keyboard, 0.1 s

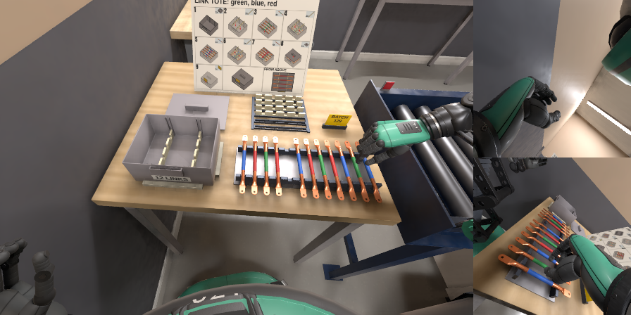R 344 427 307, -22 97 1, -97 -22 6, 5, tips 15 32 125, 16 61 126, 6 43 74, -10 40 66, -21 39 59. L -269 288 47, 33 -61 71, 89 46 -2, 21, tips 15 -29 124, 21 -64 126, 4 -65 125, -12 -65 122, -28 -67 110. Base. Head -10 49. Camera 481, 1 81 59, 100 -1 0

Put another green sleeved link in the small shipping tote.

R> a1 f5 x1
